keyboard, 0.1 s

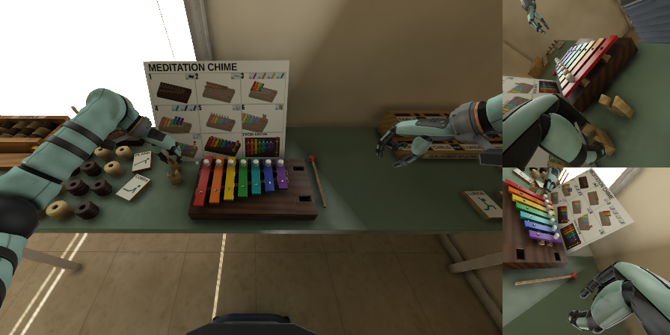R 303 282 264, 0 100 0, -57 0 82, 13, tips 13 21 105, 13 57 106, 5 37 62. L -246 411 372, 0 100 0, -100 0 4, 15, tips 13 -20 104, 12 -57 105, 5 -37 58. Base. Head 0 34. Camera 1234, 0 77 64, 100 0 0

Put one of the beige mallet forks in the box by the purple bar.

L> a1 r16 x15 middle 0 0 -3
